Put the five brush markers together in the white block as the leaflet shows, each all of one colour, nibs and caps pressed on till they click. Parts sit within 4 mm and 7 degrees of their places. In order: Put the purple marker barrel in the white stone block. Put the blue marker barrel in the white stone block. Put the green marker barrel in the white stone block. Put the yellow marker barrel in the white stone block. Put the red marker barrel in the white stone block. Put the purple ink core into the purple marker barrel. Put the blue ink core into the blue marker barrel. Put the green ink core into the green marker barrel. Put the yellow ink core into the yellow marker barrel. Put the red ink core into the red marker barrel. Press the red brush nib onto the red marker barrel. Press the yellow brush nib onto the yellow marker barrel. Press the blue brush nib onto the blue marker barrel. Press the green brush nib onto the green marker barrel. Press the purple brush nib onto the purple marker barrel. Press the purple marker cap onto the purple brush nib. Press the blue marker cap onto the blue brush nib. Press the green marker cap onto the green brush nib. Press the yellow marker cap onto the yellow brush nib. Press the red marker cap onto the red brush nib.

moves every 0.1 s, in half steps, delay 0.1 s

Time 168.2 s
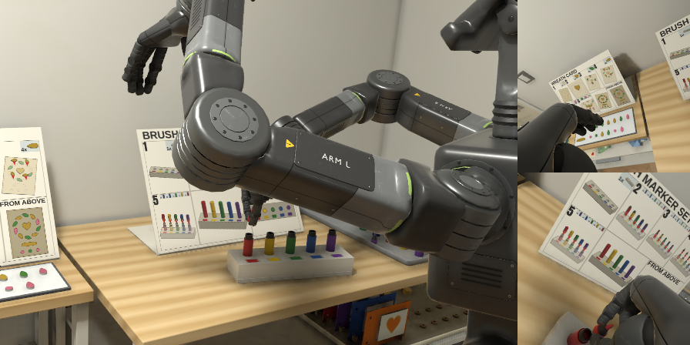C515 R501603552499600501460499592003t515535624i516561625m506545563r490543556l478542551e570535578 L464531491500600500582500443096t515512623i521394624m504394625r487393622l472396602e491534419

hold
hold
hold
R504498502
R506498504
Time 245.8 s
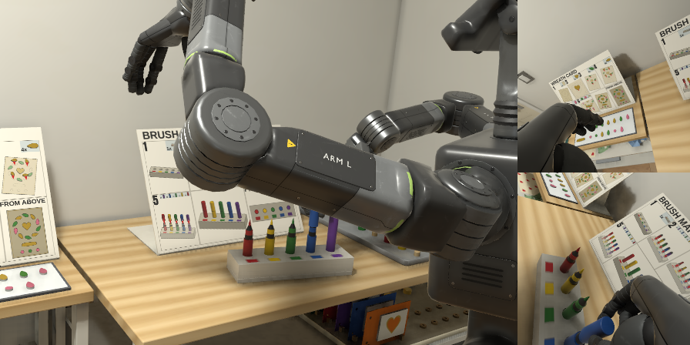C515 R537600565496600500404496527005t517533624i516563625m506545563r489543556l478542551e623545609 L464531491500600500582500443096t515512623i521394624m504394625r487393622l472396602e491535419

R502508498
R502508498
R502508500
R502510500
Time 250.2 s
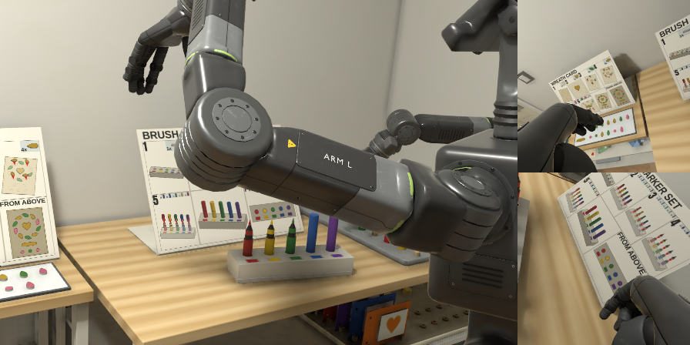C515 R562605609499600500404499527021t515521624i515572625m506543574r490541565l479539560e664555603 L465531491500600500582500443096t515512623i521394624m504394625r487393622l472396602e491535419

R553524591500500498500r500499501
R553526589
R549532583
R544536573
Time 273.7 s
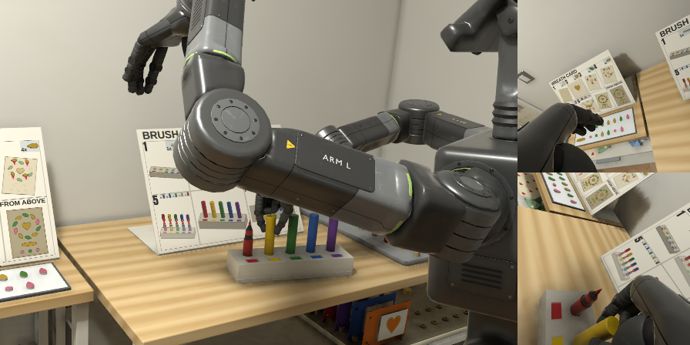C515 R512609556497600500404497527006t515531624i516559625m507545562r490543556l478542551e596551602 L464531491500600500582500443096t515512623i521394624m504394625r487393622l472396602e491535419

R504500500t502511497i502490497
R504496500t500502500i500499500
Rt500500499i500500499
R502494500t500499500i500500499
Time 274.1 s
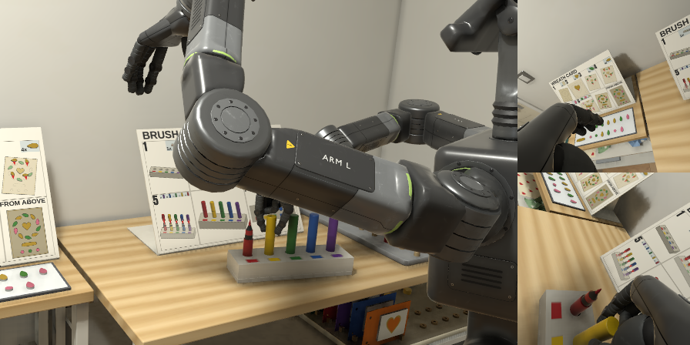C515 R512609556497600500404497527009t515529625i516561626m507545562r490543556l478542551e596551602 L464531491500600500582500443096t515512623i521394624m504394625r487393622l472396602e491535419

R502486500t500499499i500501499
R504472500t500499500i500502500
R508454504t500493500i499509500m500500502r500498502l500499501
R513440511500504500500t500492500i499510500m500499507r500499504l500500503
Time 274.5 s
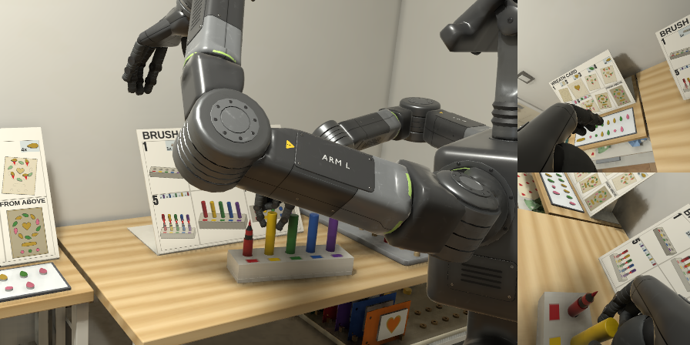C515 R512605556497600500404497527012t515527624i515563625m507545562r490543556l478542551e597550602 L464531491500600500582500443096t515512623i521394624m504394625r487393622l472396602e491535419

R534444528500510500500t500495500i500507500m499499506r500497505l500499504
R555454545500514500500m499500506r500499506e561474520
R575472560500518498500m499500506l501498504e581482525
R584488567500520498500m500500502r500501503e589498523
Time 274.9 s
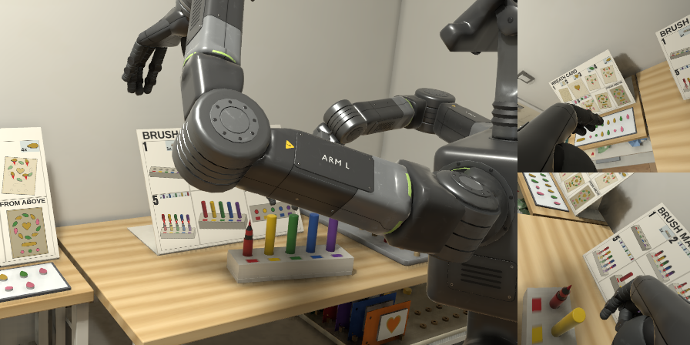C515 R520595563497600501406497535022t515521624i515572625m506544570r490540563l478540555e604545605 L464531491500600500582500443096t515512623i521394624m504394625r487393622l472396602e491535419

R588502567500520498500m500500502r500500502l501499503e597510522
R588504569500522500500m500500502r500500502e603512516
R588510565500522498500m500500502l500500502
R588512565500520498500l500500501
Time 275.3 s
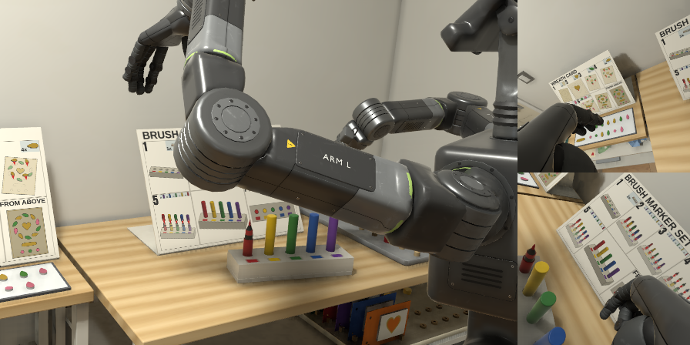C515 R539595578497600501413497549021t515521624i515572625m506543573r490540566l479539559e625545609 L464531491500600500582500443096t515512623i521394624m504394625r487393622l472396602e491535419

R586516565500520498500
R586518563498520498500
R588522563498520498500
R590524563500522498500
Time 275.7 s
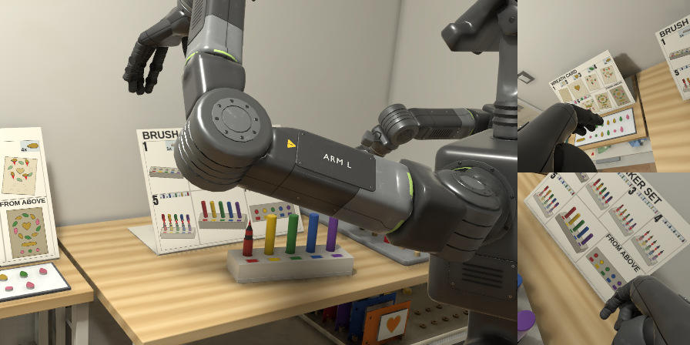C515 R557599591498600500421499561022t515521624i515572625m506543574r490540566l478539560e647551608 L464531491500600500582500443096t515512623i521394624m504394625r487393622l472396602e491535419

R587526561500522498500
R587530559500522498500
R587532559500520498500
R585534557500520498500
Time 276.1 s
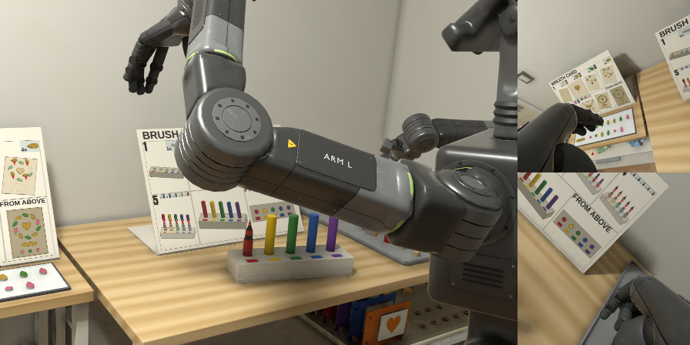C515 R575605604499600500432499573022t515521624i515572625m506543574r490540566l478539560e669556601 L465531491500600500582500443096t515512623i521394624m504394625r487393622l472396602e491535419

R579542555500520500500e569516452
R569546548500518500500e556516459
R548542533500514498500
R523528517
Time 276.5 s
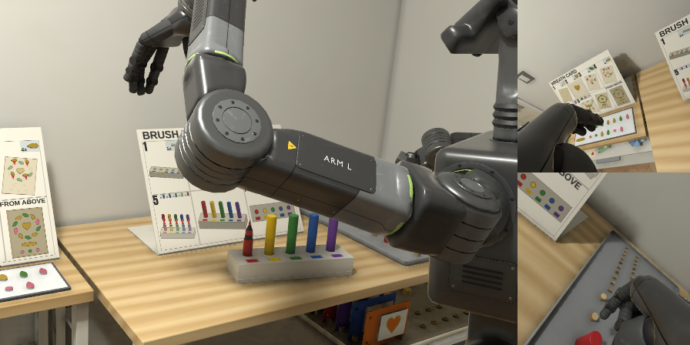C515 R591614615500600500442500582022t515521624i515572625m506543574r490540566l478539560e684560591 L465531491500600500582500443096t515512623i521394624m504394625r487393622l472396602e490535419

R510516507502504500500
hold
R500498498500500500500
hold
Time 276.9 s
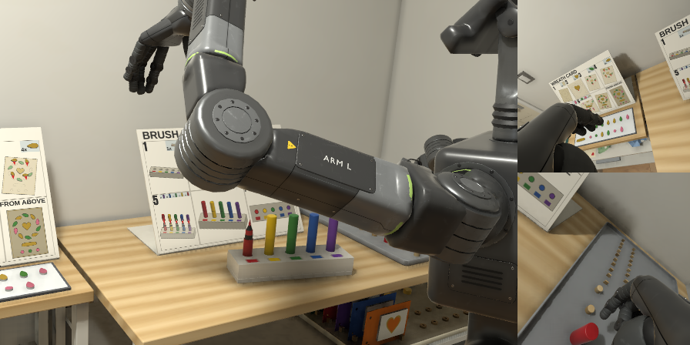C515 R593618617500600500444499583022t515521624i515572625m506543574r490540566l478539560e686560589 L465531491500600500582500443096t515512623i521394624m504394625r487393622l472396602e491535419

hold
R496502498
R492506496
R494516496
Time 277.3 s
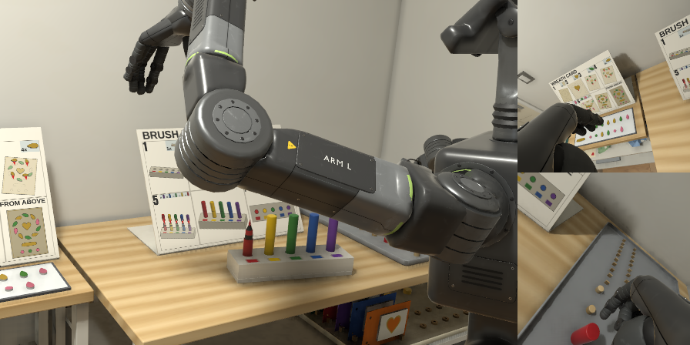C515 R593618617500600500444500583022t515521624i515572625m506543574r490540566l478539560e685560590 L465531491500600500582500443096t515512623i521394624m504394625r487393622l472396602e491535419

R496522498
R498526500
R500524500t500502500i500498500
R500518498t500504500i500496500
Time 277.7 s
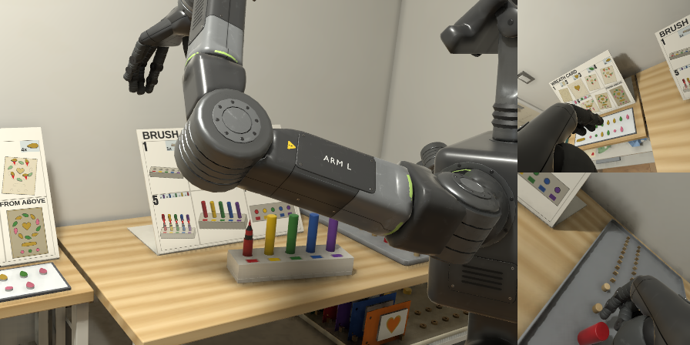C515 R592623617500600500444500583021t515521624i515572625m506543574r490540566l478539560e684560591 L465531491500600500582500443096t515512623i521394624m504394625r487393622l472396602e491535419

R500508498t500504500
Rt500504500i500496500
Rt500503500i500496500
Rt500503500i500496500
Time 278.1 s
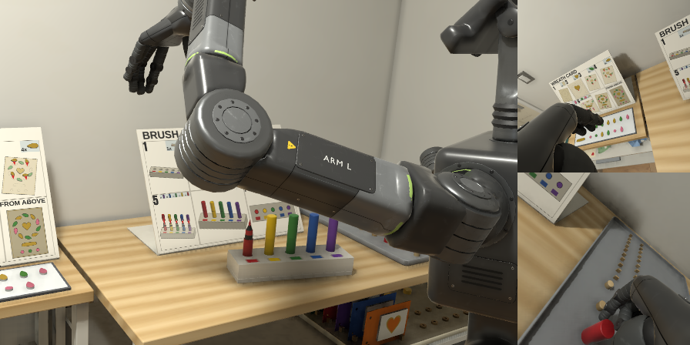C515 R592625617500600500444500583015t515526624i516568625m506543574r490540566l478539560e683560591 L465531491500600500582500443096t515512623i521394624m504394625r487393622l472396602e490535419

Rt500503500i500496500
Rt500503500i500496500
Rt500503500i500496500
Rt500504500i500498500
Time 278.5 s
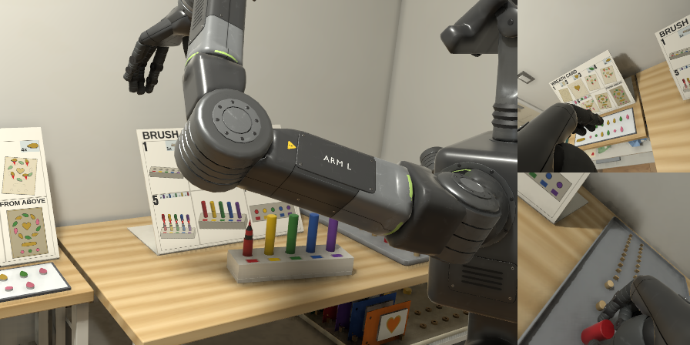C515 R592625617500600500444500583010t515529624i516564625m506544574r490540566l478539560e684560591 L465531491500600500582500443096t515512623i521394624m504394625r487393622l472396602e490535419

Rt500505499i500494498r500500499
Rt501510497i502489496m500500497r500500497l501500497
R496500498t501513496i502486495
Rm500500497r500500497
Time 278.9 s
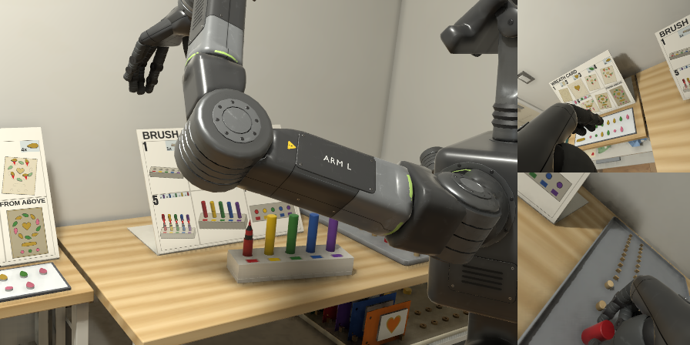C515 R592625617500600500444500583008t515530624i516561625m506544572r490540564l479539558e684560591 L465531491500600500582500443096t515512623i521394624m504394625r487393622l472396602e490535419

Rt501515496i502487496m500500497r500500497l501500497
Rm500500497
Rm500500497r500500497
Rt501511497i501489497m500500497r500501497l500500498
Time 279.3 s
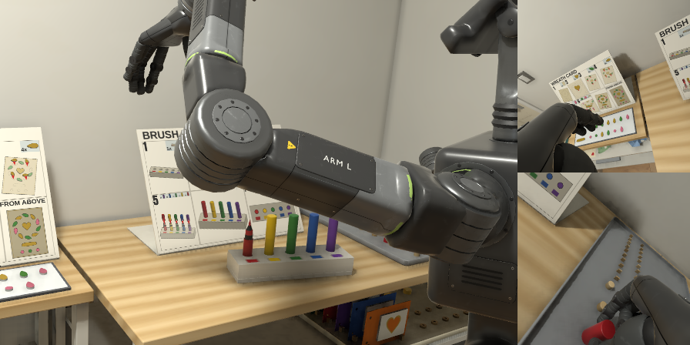C515 R592625616500600500444500583007t515531624i516562625m506544569r490540561l479539555e683560592 L465531491500600500582500443096t515512623i521394624m504394625r487393622l472396602e491535419

R500494498t501507498i501492498m500500497l500500498e498484502 Le502492492
R500488498m500500497r500501497l500501498
R496474496m500500497
R490462491m500501498r500501498l500501499
